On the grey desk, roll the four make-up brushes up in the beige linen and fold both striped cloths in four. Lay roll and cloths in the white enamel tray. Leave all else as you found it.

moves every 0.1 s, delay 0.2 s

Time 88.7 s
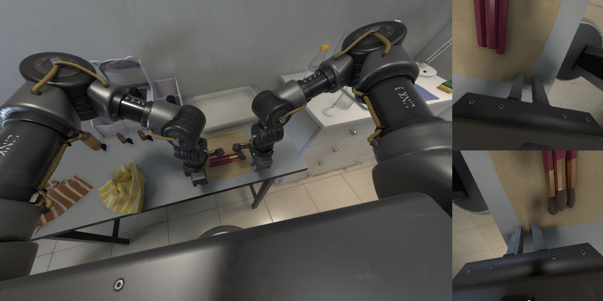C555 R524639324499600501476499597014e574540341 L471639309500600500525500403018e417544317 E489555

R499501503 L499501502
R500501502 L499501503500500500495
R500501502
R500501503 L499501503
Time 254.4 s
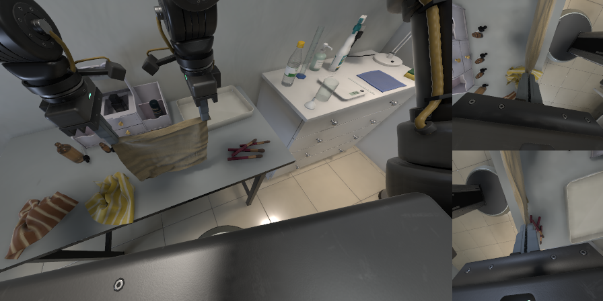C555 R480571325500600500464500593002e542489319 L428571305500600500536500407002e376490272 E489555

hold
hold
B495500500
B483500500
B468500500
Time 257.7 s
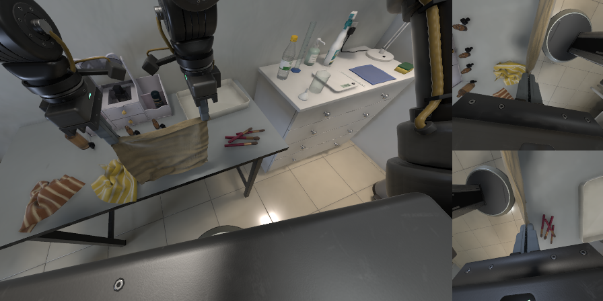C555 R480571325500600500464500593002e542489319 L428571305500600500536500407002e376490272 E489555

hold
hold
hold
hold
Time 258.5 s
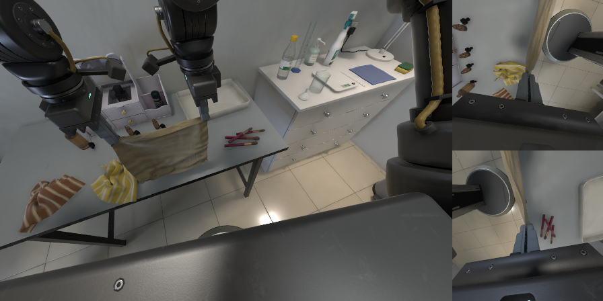C555 R480571325500600500464500593002e542489319 L428571305500600500536500407002e376490272 E489555

R503500499500501500500 L503500501500501500500 B501500505
R504500499 L504500501 B502500510
R505500499500501500500 L504500501500501500500 B502500514
R506500499500501500500 L504500501500501500500 B502500517
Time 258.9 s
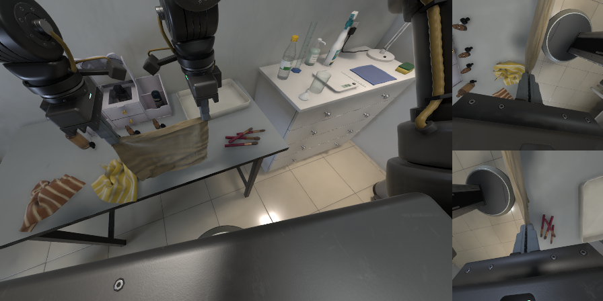C555 R481571325500600500464500593002e543489319 L428571305500600500536500407002e376489272 E489555

R508499498500502500500 L507500502500502500500 B503500520
R511499497500503500500 L510499503500503500500 B504500521
R514500498500504500500 L512500505500504500500 B503500522
R515501499500504500500 L513500505500504500500 B503500523
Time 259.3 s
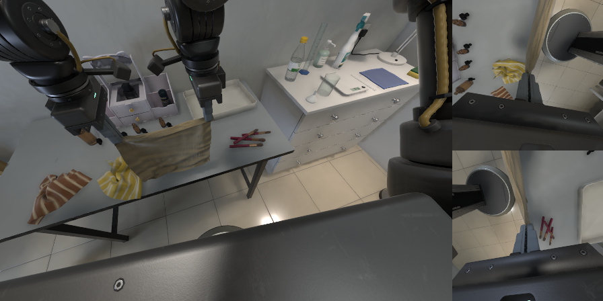C555 R483571324500600500466499594002e545489320 L430571306500600500534500406002e378489274 E489555

R516500498500504500500 L513500505500504500500 B503500523
R515499497500504500500 L513499505500504500500 B504500522
R515499498500504500500 L513500506500504500500 B503500519
R515500499500504500500 L514500506500504500500 B503500516
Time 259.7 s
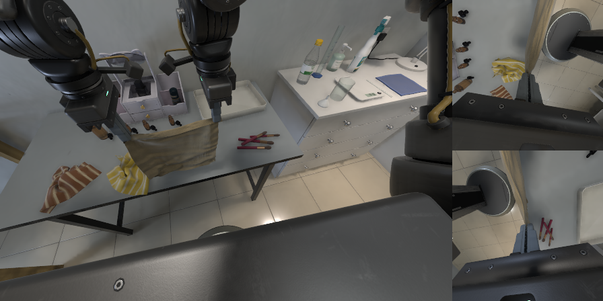C555 R489571324500600501471499596002e551489321 L435571307499600500529500404002e382488277 E489555

R515500499500504500500 L513500506500503500500 B502500513
R513500498500503500500 L511500504500503500500 B501500510
R510500498499502500500 L508500504501503499500 B501500506
R507500499500502500500 L507499503
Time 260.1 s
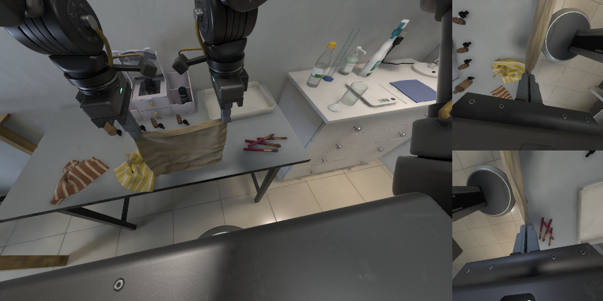C555 R495571323500600501477499597002e557489321 L440571310499600500524500403002e387488280 E489555

R506500500500502500500 L506499503500502500500
R505500500 L505500503
R504499500 L503500502
hold
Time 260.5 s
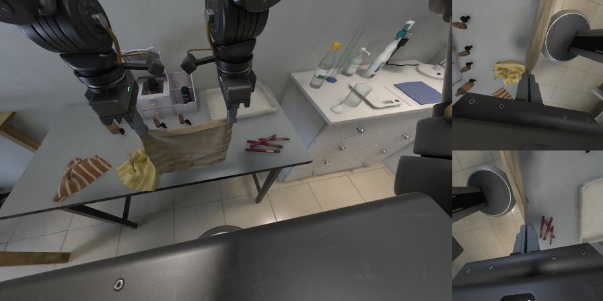C555 R498571323500600501480499598002e560489321 L443571311500600500520500402002e389488282 E489555

R500500500
hold
hold
R501500500500501500500
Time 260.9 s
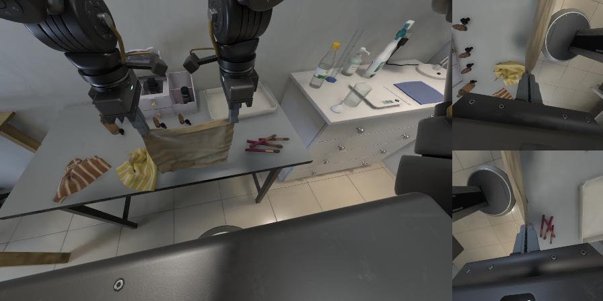C555 R499571323500600500480499598002e561489321 L444571312500600500520500402002e390488283 E489555

hold
R500500500500500500500
R500500499 L500500499
R504502493 L504502493
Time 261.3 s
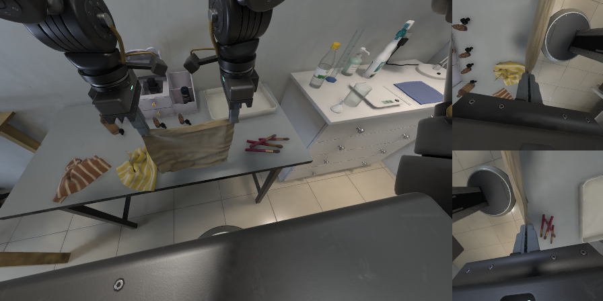C555 R499571323500600500481499598002e561489321 L444571312500600500520500402002e390488283 E489555

R509505485 L509505484
R511508484 L510509483
R509511488 L508511488500500499500
R504515499499499499500 L504516498
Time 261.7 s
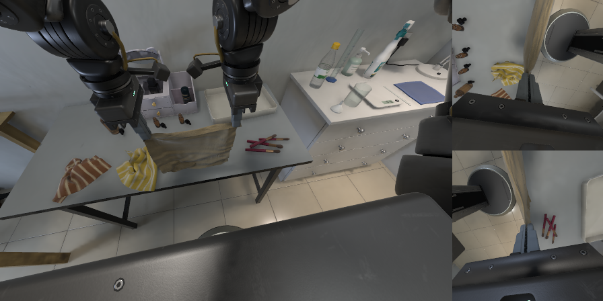C555 R502573319500600501481499598002e563490321 L446573308499600500520500402002e390488283 E489555

R499520509 L499520508
R496524517 L496524517
R496526521 L495526522
R496525522 L496525522
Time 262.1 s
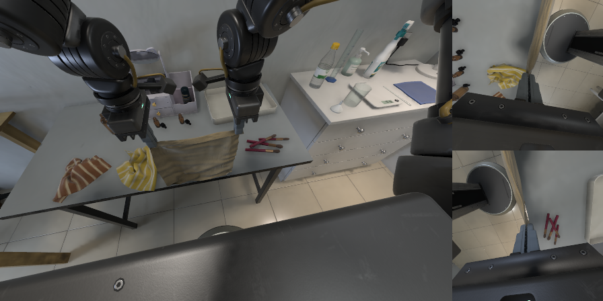C555 R503579320500600500480500598002e563493324 L447579308500600500520500402002e391491287 E489555

R496523521 L496523521e504514513
R496521520 L496521520
R496520520 L496520520
R496519521e494512507 L496519521
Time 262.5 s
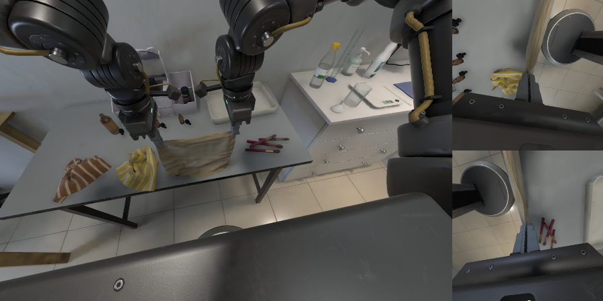C555 R501589328501600500480501598002e560501329 L445589317500600500520499402002e391499293 E489555

R496519521e494511506 L496519521
R496518521 L496519521
R496519521 L496519521
R495519522 L496518522
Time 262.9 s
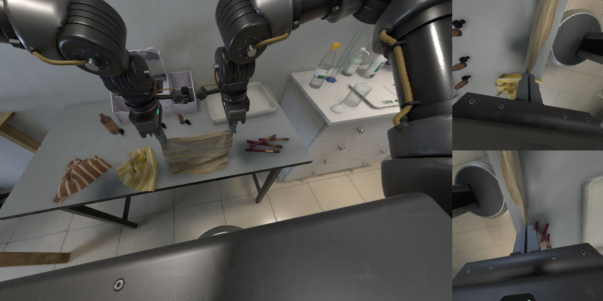C555 R499598337501600500480501598002e557506333 L444598326500600500520500402002e393505297 E489555

R495519522 L496519521
R496518521 L496518521
R496519521 L495519521
R496519521 L496519521
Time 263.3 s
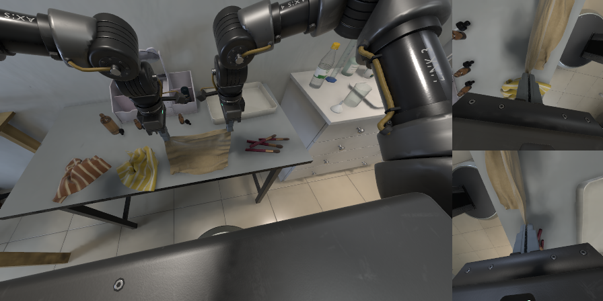C555 R497605346501600499480501598002e554512335 L442605334501600500520499402002e394511302 E489555

R496520521 L496519521
R496519521 L496520521
R496520521 L496520521
R496520521 L496520521e511515509
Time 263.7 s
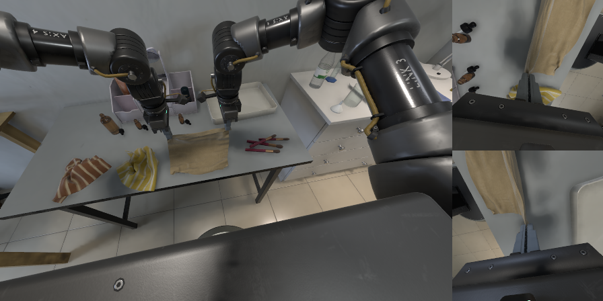C555 R496613354501600499480501598002e550519338 L440613343500600500520500402002e397517306 E489555

R496520521 L496520521e512513508
R495520521 L496520522
R495519522 L495519522
R495519522 L496518522
